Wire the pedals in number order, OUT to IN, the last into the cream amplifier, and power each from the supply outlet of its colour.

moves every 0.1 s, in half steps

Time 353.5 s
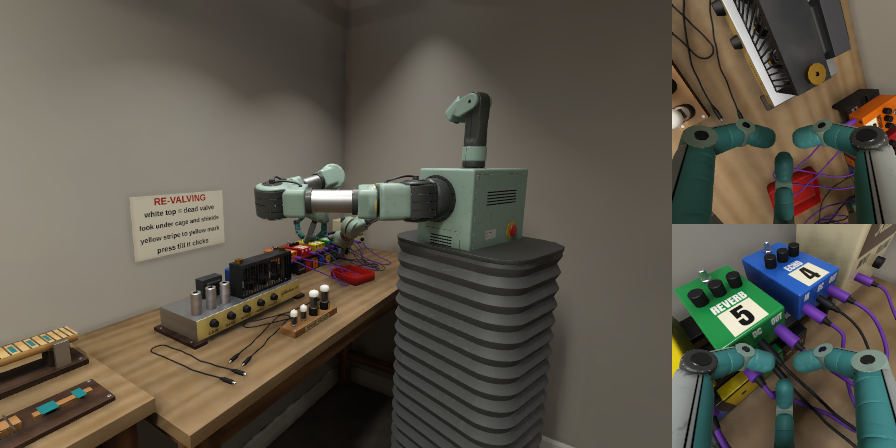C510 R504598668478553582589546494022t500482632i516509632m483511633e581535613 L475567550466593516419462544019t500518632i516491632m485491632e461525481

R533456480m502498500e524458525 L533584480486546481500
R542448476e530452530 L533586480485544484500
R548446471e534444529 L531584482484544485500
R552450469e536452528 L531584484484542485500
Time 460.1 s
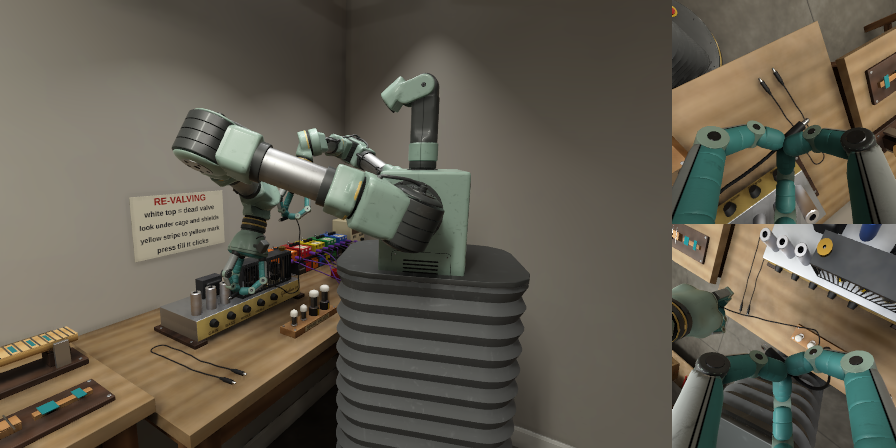C510 R464536503472590467558543569002t500494627i510504631m490504631e516488584 L444572449481592467455462419001t500508628i510497632m492498633e448490405

R441382462493548508500 L480390467491530504500
R436388458492546509500 L463398460490536507500i483507487e523456448
R427404452493546510500 L447406452490540507500
R419422448494546509500 L436408448489542508500t500493497
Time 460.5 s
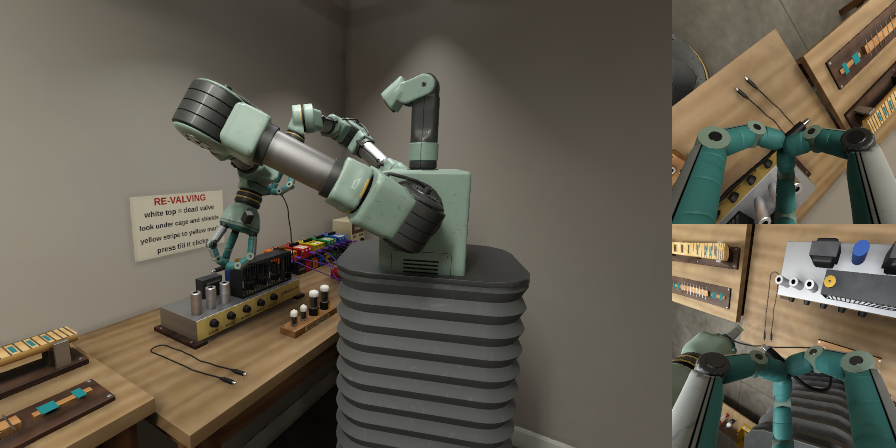C510 R453519497460587472572549550002t500494627i510504631m490504631e514474574 L438556443471590467441457432001t500508628i509498633m492498633e453481397

R407446442496546511500e455440406 L426408445490544510500m518508485
R398464437496546511500e446450398 L422408443490546510500
R390482433496546511500e437460390 L421408442491546512500i483507486
R387490432497546512500 L424408442491546512500t500493496
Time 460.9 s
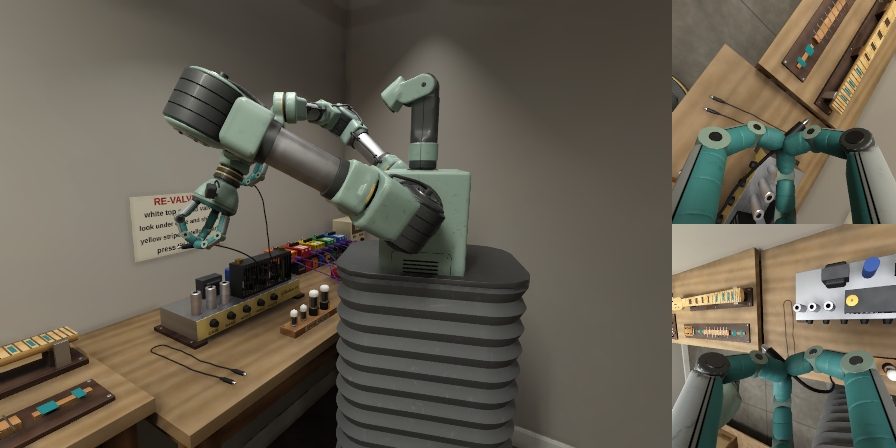C510 R435513487450585482580553529002t500494627i510504631m490504631e506465558 L424541434459587472429450451001t500508629i509497633m492497633e456480383

R396496438497542512500 L424408442492546513500
R410498447498536511500 L424408442494546515500m519509484
R433500460499526508500 L424408442494546515500
R454498472499518506500 L426410445494546515500
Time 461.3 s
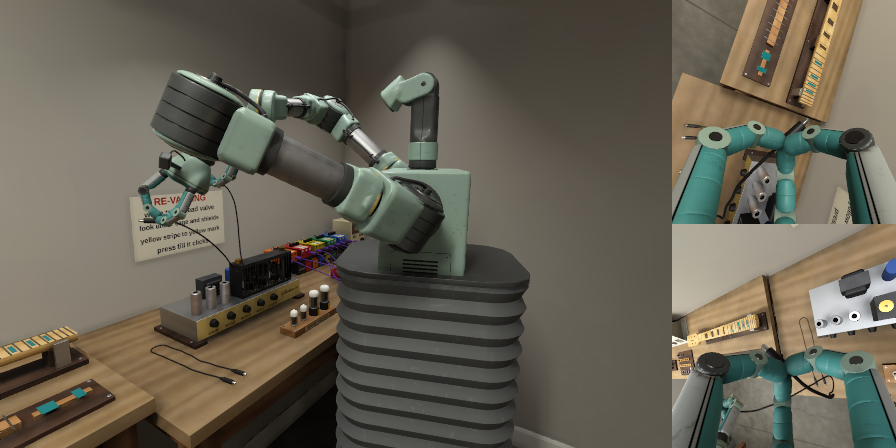C510 R421513478443582492581557512002t500494627i510504631m490504631e497462541 L411526424446582482422443472001t500507629i509497633m492498634e459484369

R475498486 L433416450495542514500
R492498496500506503500 L443428458497536512500
L457442470497528510500
L472458479498520507500
